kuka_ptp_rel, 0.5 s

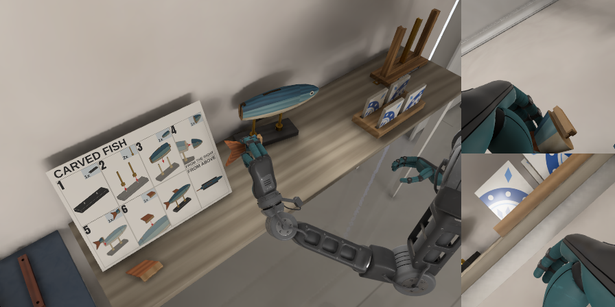R joints -34 41 -66 116 74 70 12, 170 -72 720, 70 67 -22, 70 -72 2, 51, tips 15 14 124, 21 79 126, 4 80 125, -13 80 121. L joints -7 11 27 109 -45 43 78, 524 366 989, 92 -39 -4, -4 2 -100, 34, tips 15 -23 124, 24 -72 125, 6 -72 125, -10 -43 56. Torso joints 260. Base. Camera 157 923 1716, 40 -53 -75, -80 -61 0

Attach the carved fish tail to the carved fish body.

R: PTP_REL {A1 -0.02, A2 -0.07, A3 0.10, A4 -0.14, A5 -0.04, A6 -0.07, A7 0.11}
R: GRIP(50.4)
L: PTP_REL {A1 -1.60, A2 -1.71, A3 -4.60, A4 2.04, A5 6.44, A6 -0.43, A7 -8.76}
L: GRIP(19.1)
SET_torso({t1 1.2})
